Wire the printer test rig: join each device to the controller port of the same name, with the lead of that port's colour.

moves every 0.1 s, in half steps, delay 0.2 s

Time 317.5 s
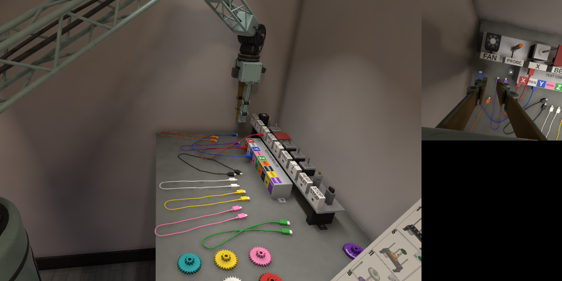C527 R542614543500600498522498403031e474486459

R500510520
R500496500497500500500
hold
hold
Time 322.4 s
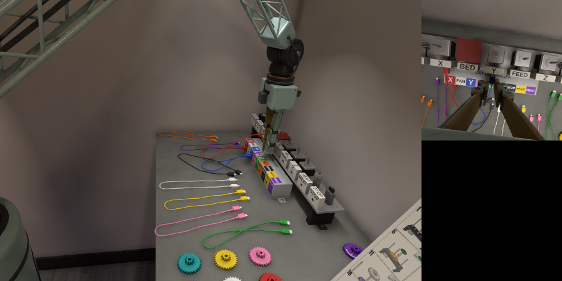C527 R561616474501600500517500401015e486457420

R509500503
R510500501
R513502501
R514500502
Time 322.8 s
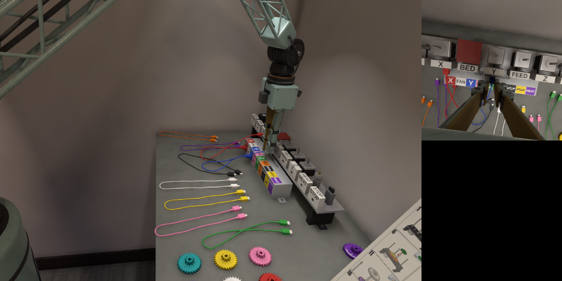C527 R562616475501600500517500401015e487458420

R520502502
R524502504
R526502505
hold
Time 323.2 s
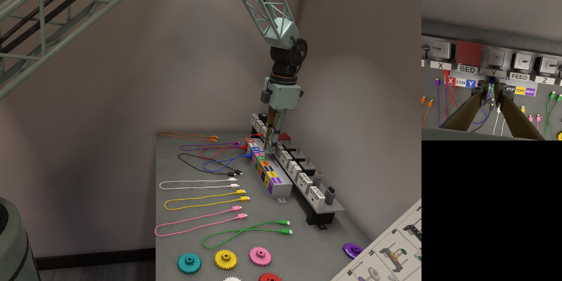C527 R563615475499600499517499401015e488460420

hold
R504502501
R497500500
R496500499
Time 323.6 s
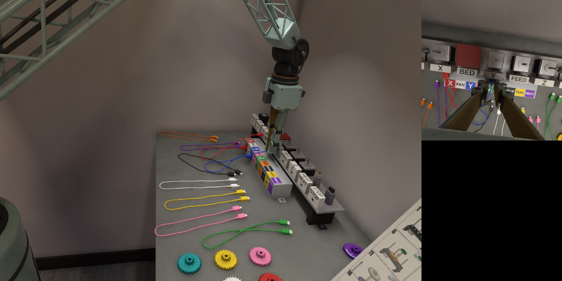C527 R564616475500600499517499401015e488460420

hold
R499500499
hold
R499500499500502500510
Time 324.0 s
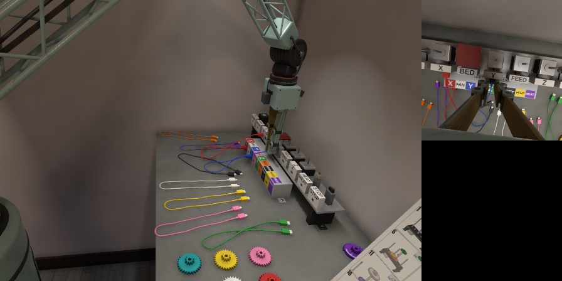C527 R564616475501600500517500401015e488459420

R499500499500500500508
R500500500
R500500500500500503500
hold
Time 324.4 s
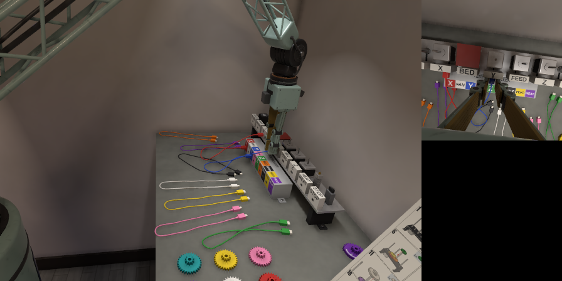C527 R564616475502600500517500401024e487458420

R499500499500500503500
hold
hold
R500500500500500500477
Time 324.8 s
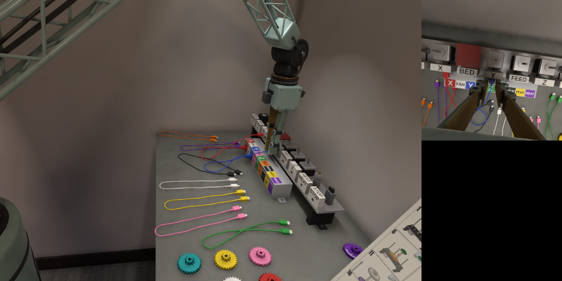C527 R564616475500600500517500401023e488459420

hold
hold
hold
hold
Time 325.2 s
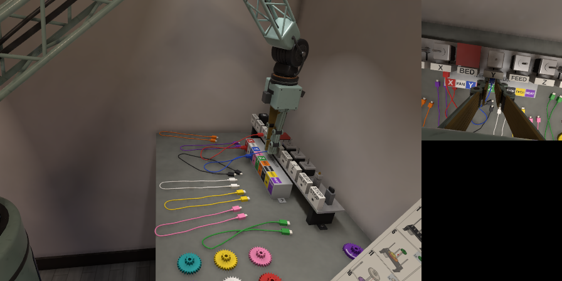C527 R564615475500600500517500401015e488459420

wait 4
R500502500500500497500
R504502501
R507502501
R511500503
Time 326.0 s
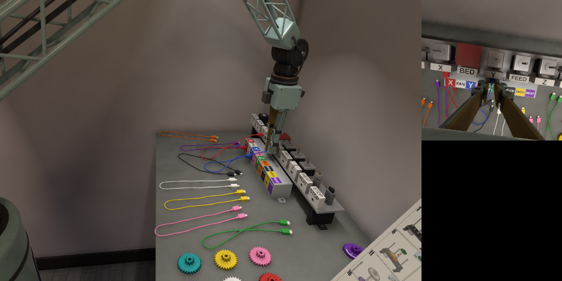C527 R564616475502600500516500401015e487458420

R514502502
hold
hold
R504502501
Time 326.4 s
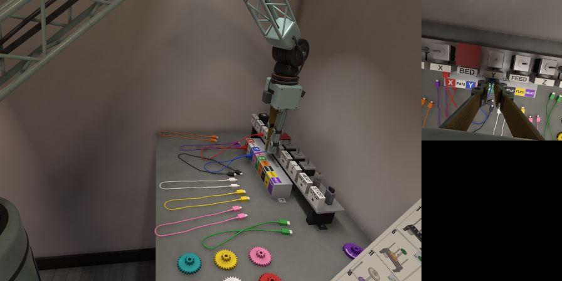C527 R564615475500600499517500401015e488460420

R497502500501500496500
R496502499
hold
R499500499
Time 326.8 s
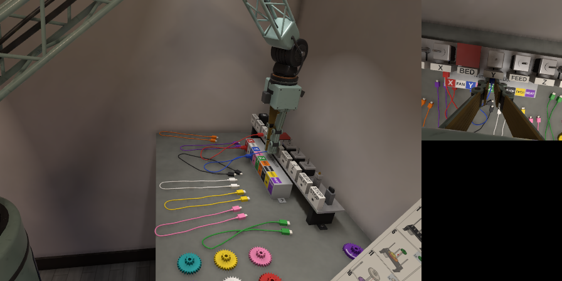C527 R564616475503600501517500401015e487458420

hold
R499500499500500500510
R499500499499500501508
R500500500500500500500
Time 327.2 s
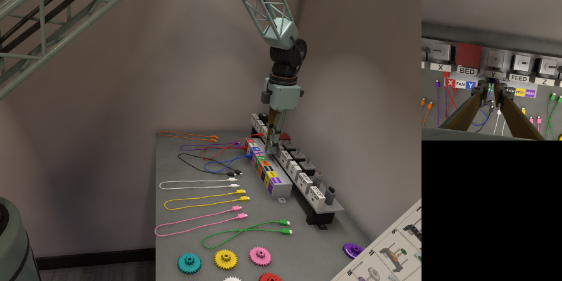C527 R564616475502600500517500401015e487458420

R500502500500500494500
R499504499503500489500
R497502500501500490500
hold
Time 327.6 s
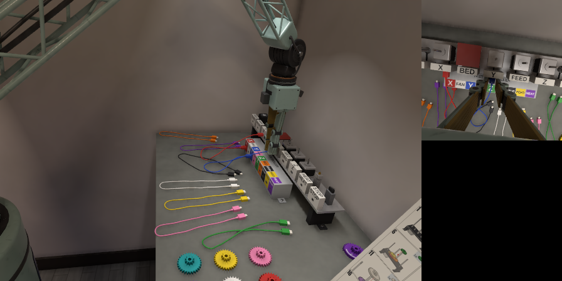C527 R564616475504600500517500401023e486457420

hold
hold
R500500500500500500477
hold
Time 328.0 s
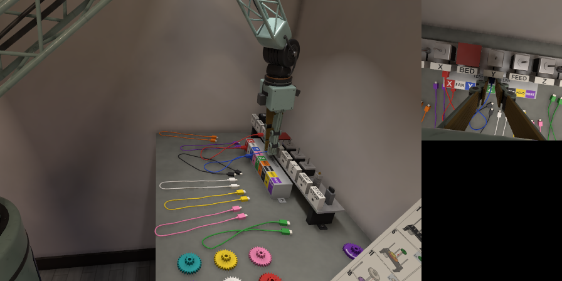C527 R564616475508600501517500401023e485456420

hold
hold
hold
hold
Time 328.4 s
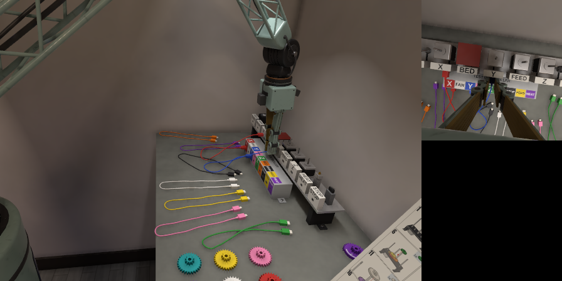C527 R563616475508600501517500401015e485456420

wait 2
R501498501499500507500
R504498501499500513500
R507498501499500510500
R510500501
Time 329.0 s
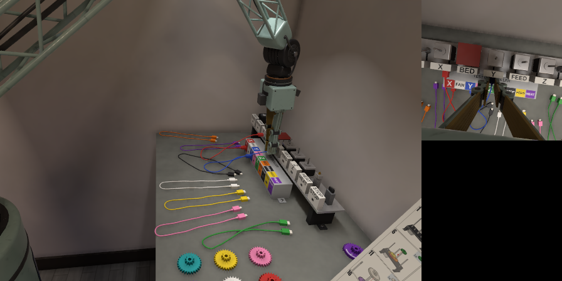C527 R564616475500600499517499401015e488459420

R513502501
R514500502
hold
hold
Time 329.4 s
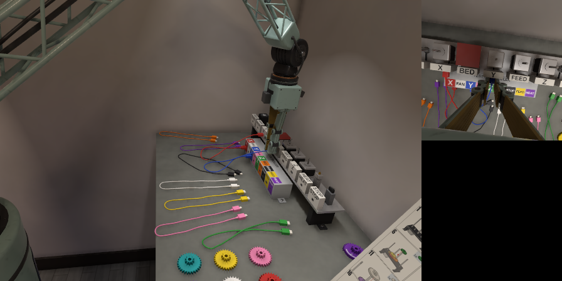C527 R564616475500600499517499401015e488460420

R504500501
R497500500
R496500499
hold
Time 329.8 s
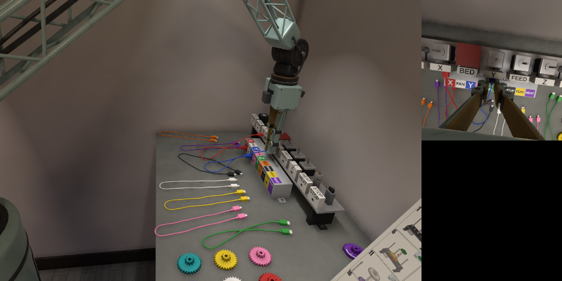C527 R564616475501600500517500401015e487459420

hold
R499500499500500500510
R499500499500500500508
R500500500
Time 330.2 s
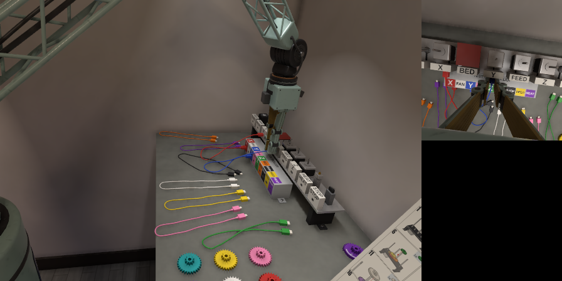C527 R564616475501600500517500401015e487458420

hold
hold
hold
hold
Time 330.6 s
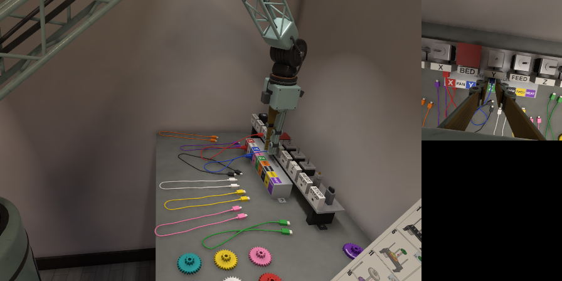C527 R564616475501600500517500401023e488459420

hold
R489480509
R475464520500502500503
R453466546
R438486571500504500500
R429500587500510500500
R426502587499514501500
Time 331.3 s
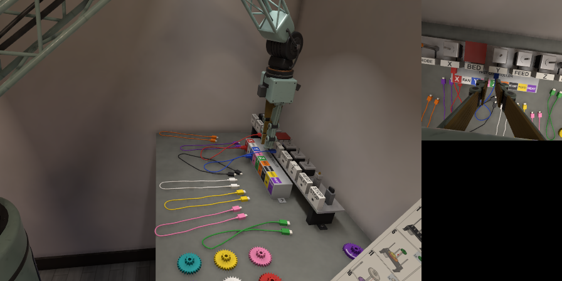C527 R555610483501600500515500401026e481455423

R427502585500516503500
R430504585501516501500
R430500585501518501500
R429500587501518501500
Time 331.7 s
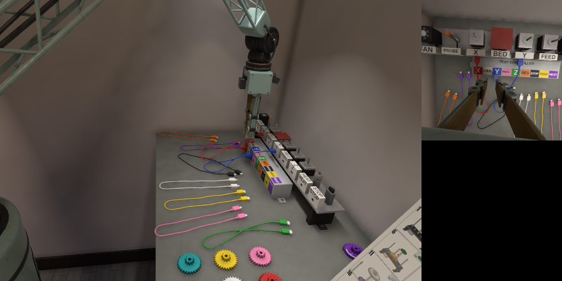C527 R542611499501600499505499400026e473456434

R429506587503518503500
R430510582503516503500
R437518575503512503500
R446524565501510501500
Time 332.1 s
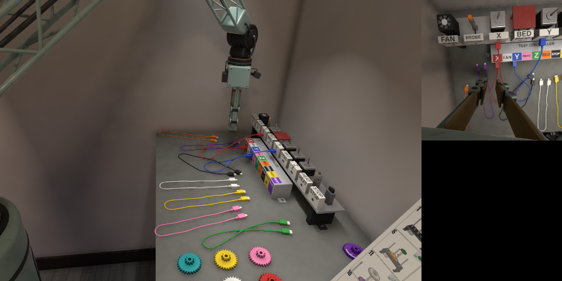C527 R526611519501600499491499400026e465459444

R462520546
R475514529
R488508513503500503500
R496504507
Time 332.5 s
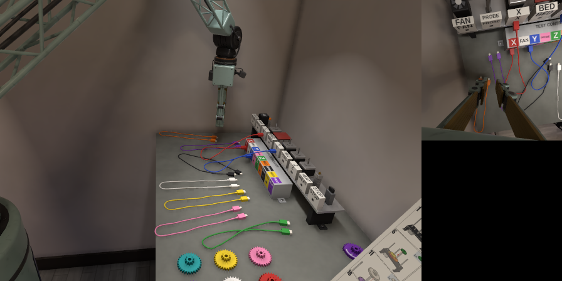C527 R517615529501600499486499401026e460463452

hold
hold
hold
R487516502500500500497
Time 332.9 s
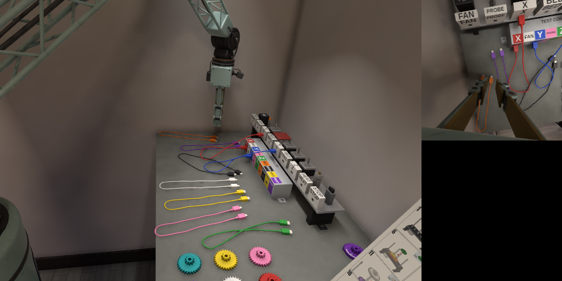C527 R516616530500600499486499401026e461464452

R475536503
R470558505
R477566503
R487566502
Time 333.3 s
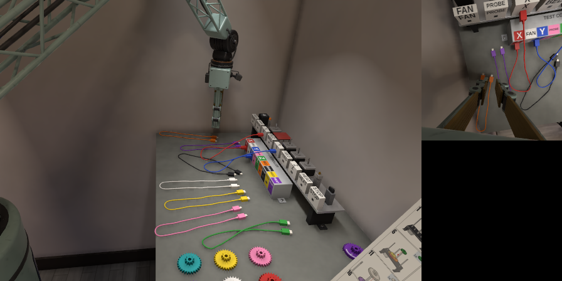C527 R512623531500600499486499401023e460466454

R494560500
R499542499
R500528500
hold
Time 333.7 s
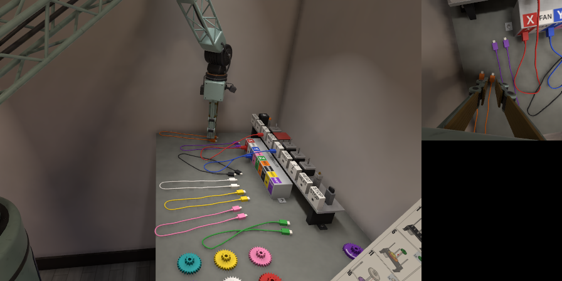C527 R511635531500600499486499401023e461472458

R500504500
hold
R500500500501500499477
hold
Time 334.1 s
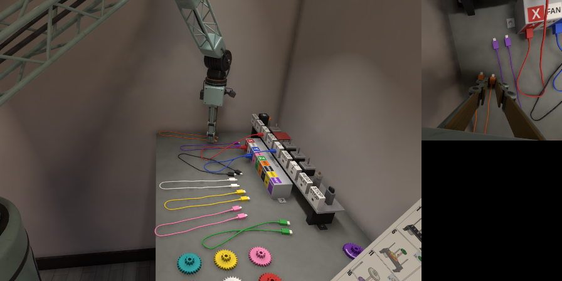C527 R511636531500600499486499401023e462473459

R500498500
hold
hold
hold
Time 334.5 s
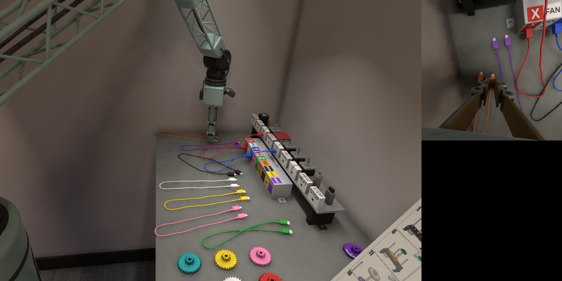C527 R511636531500600500486500401015e461472458

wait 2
R500474500
R501446499500498500500
R503416497500494500500
R510408493499492501500
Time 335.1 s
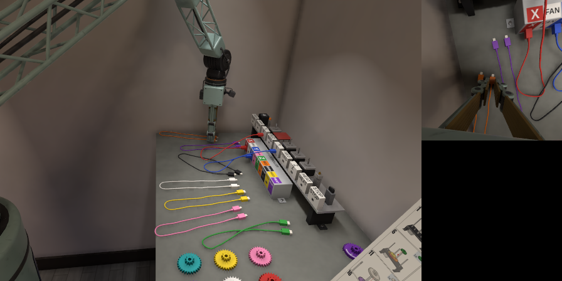C527 R511633531500600500487500401015e460469457

R528410477499488501500
R548424458499486501500
R568456440499484501500
R579482432499482501500
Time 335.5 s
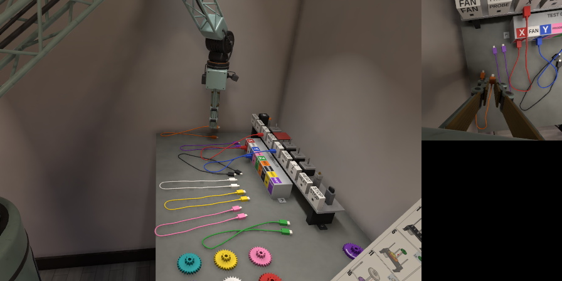C527 R516613526501600500495500400015e459459449

R584500426499482499500
R586502424499482499500
R584500426498484496500
R584504426498486496500
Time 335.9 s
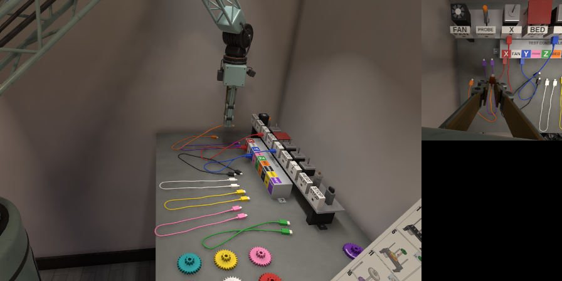C527 R533611512500600501508501400015e469458439

R577510427498490496500
R570516432499492499500
R559520443
R550520459
